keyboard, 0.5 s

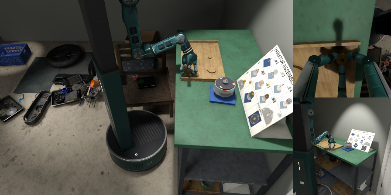R 212 937 1104, 0 100 0, -78 0 63, 27, tips 0 -21 152, 18 11 152, -20 12 152. Base. Camera 964, -4 72 69, 100 6 0

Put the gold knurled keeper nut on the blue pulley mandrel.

> d10 r31 s10 e1 x15 index -1 0 -1 middle 0 0 -1
